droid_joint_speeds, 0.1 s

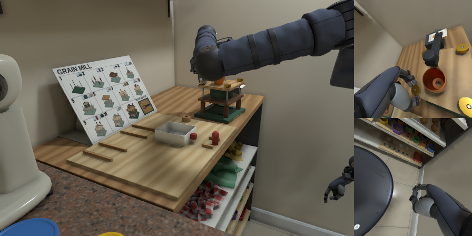R joints -24 13 -9 49 22 -10 -6, 96 -291 487, -37 0 -93, 93 0 -37, 0, tips 32 78 95, 29 110 121, 5 40 64, -10 37 59, -22 37 54. L joints 66 42 -62 95 64 -66 14, 609 149 1069, 0 0 -100, -83 56 0, 31, tips 15 -24 124, 23 -69 125, 6 -70 125, -10 -40 66, -21 -39 60. Torso joints 800. Camera -155 956 1308, 71 -61 -35, -65 -76 -1

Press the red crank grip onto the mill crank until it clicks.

[0.00, 0.00, 0.00, 0.00, 0.00, 0.00, 0.00, 1.00, 0.000, 0.000, 0.000, 0.000, 0.000, 0.000, 0.000, 0.000, 0.000, 0.000, 0.000, 0.000, 0.000, 0.000, 0.000, 0.00, 0.00, 0.00, 0.00, 0.00, 0.00, 0.00, 0.68, 0.000, 0.000, 0.000, 0.000, 0.000, 0.000, 0.000, 0.000, 0.000, 0.000, 0.000, 0.000, 0.000, 0.000, 0.000, 0.000]
